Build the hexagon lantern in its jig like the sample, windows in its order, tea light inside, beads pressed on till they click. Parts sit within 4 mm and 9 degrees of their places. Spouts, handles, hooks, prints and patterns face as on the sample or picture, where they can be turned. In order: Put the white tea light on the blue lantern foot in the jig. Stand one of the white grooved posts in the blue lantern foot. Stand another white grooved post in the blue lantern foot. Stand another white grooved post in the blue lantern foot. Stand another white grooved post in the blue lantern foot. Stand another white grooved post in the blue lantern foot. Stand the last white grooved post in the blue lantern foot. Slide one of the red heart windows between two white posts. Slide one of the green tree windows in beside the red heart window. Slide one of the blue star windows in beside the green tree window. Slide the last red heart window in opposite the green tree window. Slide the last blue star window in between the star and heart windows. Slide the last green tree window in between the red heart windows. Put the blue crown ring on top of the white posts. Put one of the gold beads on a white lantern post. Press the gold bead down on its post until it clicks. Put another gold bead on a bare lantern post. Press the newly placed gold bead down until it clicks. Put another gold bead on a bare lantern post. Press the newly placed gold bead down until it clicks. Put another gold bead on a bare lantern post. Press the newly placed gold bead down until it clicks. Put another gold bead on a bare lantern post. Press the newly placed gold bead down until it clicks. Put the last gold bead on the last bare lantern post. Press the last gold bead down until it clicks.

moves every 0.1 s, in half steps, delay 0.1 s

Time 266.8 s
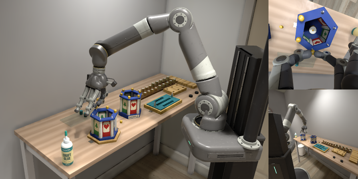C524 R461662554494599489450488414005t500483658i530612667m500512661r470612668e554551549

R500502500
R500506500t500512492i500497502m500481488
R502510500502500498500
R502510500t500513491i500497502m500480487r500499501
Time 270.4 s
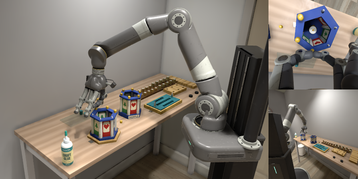C524 R460663555494599490450489414000t500489656i530613666m500507658r470613667e552552549

R502522498t500516492i500492505m500474483r500498502
R500526498i500492505r500495503
R500530500i500492505r500497502
R502534500t500514493i500492505r500496503
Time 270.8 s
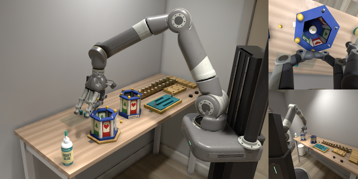C524 R460664554494599490450488414000t500491654i530605671m500507657r470610669e552552549

R502538500i500492504r500494504
R502542498i500496502r500496502
R496504500500500500500i500497501m500474485r500499500
R496502500i500497501r500499500
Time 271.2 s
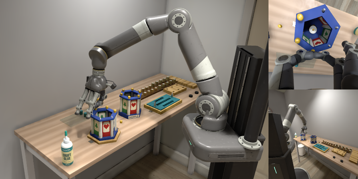C524 R460664555493599490450488414000t500491653i530597675m500507656r470605672e552552549

Rr500496502
Rm500474483r500494503
Rr500494503
Rr500495502
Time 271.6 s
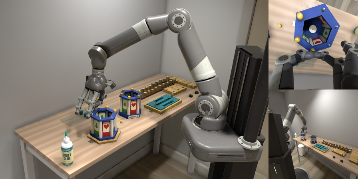C524 R459664555493599491450488414000t500491655i530594676m500507658r470601674e552552549

Rr500496502
R500498500t500511494i500504498m500478486r500501499
R500482500t500501499i500515492m500493495r500514492
R500454498500504500500t500490502i500520489m500509501r500517490
R502424498502512498500t500487502i500522486m500515501r500516490
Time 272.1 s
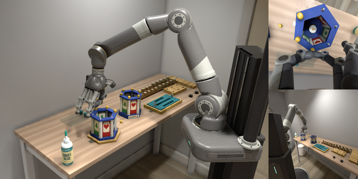C524 R459662555493599490450488414000t500490656i530599674m500507659r470601673e553551549

R502420498504520498500i500517487m500513502r500515489
R502434502504526498500i500511491r500512490
R507456507504532496500
R510476515506536495500r500504497
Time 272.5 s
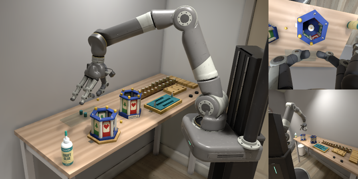C524 R460647555493600494438491422018t500478657i530622659m500520660r470621660e557548543

R512494521506536497500
R517508526506536499500
R522520534506536499500
R524526538506536499500
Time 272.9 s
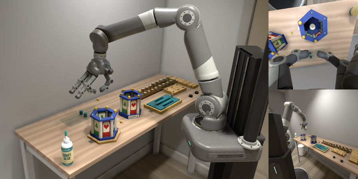C524 R463644559494600499419495442020t500477658i530625657m500520660r470625656e559546541

R526532542506536499500
R530538543506536499500
R537546547506536501500
R543552548506536501500
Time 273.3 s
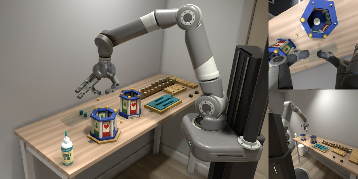C524 R469653570495600506405497470021t500477658i530625657m500520660r470625657e561546540

R551560547504534502500
R559568542504530502500
R563576528504520502500
R563582510500508500500
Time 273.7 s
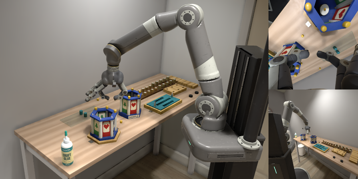C524 R479665579496599510400497492021t500477658i530625657m500520660r470625657e562546541

R550588493
R533594485
R518582484
R507558491
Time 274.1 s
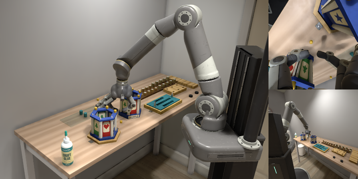C524 R490684579496599510400497496021t500477658i530625657m500520660r470625657e559547544

R504532498e486510518
R500512500e497504510
hold
hold
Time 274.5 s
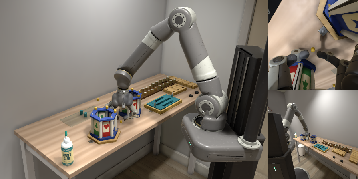C524 R492693578496599510400497496021t500477658i530625657m500520660r470625657e555550547

R500500500
R500508500
R500516500
R500520500
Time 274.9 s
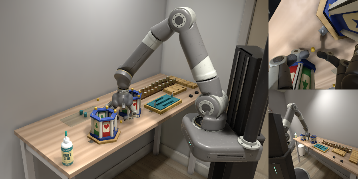C524 R491693578496599510400497495021t500477658i530625657m500520660r470625657e555550548

R500516500
hold
R500502500
Rt500505500m500496500
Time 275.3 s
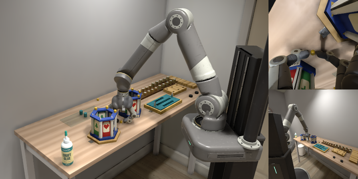C524 R491697578496599510400497495021t500477658i530625657m500520660r470625657e553551549

Rt500506500m500495500
Rm500495500
Rt500504500m500495500
Rt500503500m500495500
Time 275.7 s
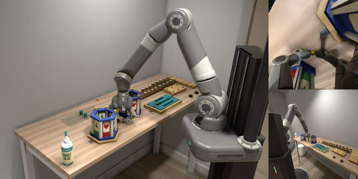C524 R491697578496599510400497495011t500482658i530625657m500516660r470625657e553551549

Rt500499500m500499499
Rt500501498i500497503m500496497r500498502
Rt500504497i500493506m500492495r500494505
Rt500504497i500493506m500493496r500491507
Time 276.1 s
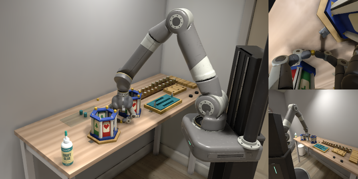C524 R491697578496599510400497495008t500482657i530624658m500514659r470624658e553551549

Rt500501499i500493506m500498499r500493506
Ri500494504r500494505
Ri500496503r500495503
Rt500503499m500497500r500499500
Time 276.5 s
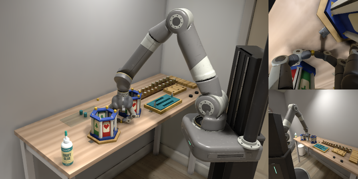C524 R491697578496599510400497495007t500482657i530615665m500513658r470615665e553551549

Ri500497502
R500496500i500499500r500501499
R500486500i500501499r500501500
R496458504t500503499i500503498m500496499r500501499
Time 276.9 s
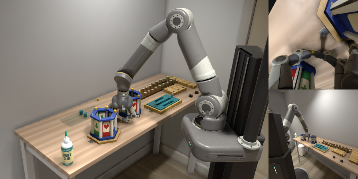C524 R491696578496599510400497495006t500483657i530613666m500512659r470614665e553551548

R491430507502500500500t500504499m500495498
R473414513i500500499m500494497
R457410514502500500500t500505498i500499501m500493497r500499501
R444414504502500500500i500499501m500492496
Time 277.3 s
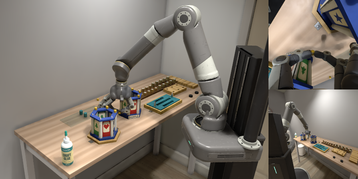C524 R487680580496599511400496495006t500483658i530614665m500512660r470615664e559547545

R438418486502500500500t500506497i500499501m500491496r500498502
R438422464502500500500t500507497i500498502m500490495
R444426447t500507496i500498501m500489494r500498501
R451428437
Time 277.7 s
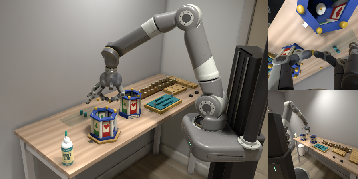C524 R474662575496599512400496495005t500484658i530614666m500512660r470613666e560546541

R457432430t500508495i500501499m500487493r500498501
R462436425t500509495i500498501r500498501
R466440421i500497502m500486492r500497502
R466452419498500500500t500510495i500495503m500485492r500497502
